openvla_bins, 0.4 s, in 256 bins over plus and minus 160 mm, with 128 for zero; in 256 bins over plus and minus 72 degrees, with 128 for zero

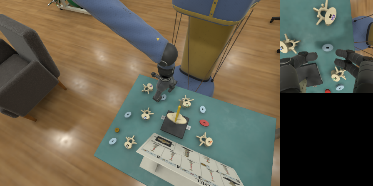R 144 6 902, 10 47 88, 68 -68 28, 48, tips 0 -36 158, 15 34 160, -15 34 160. Base. Camera 871, -11 -48 -87

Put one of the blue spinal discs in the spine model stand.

130 133 138 128 128 128 81 128 128 128 128 128 128 128 128 128 128 128 128
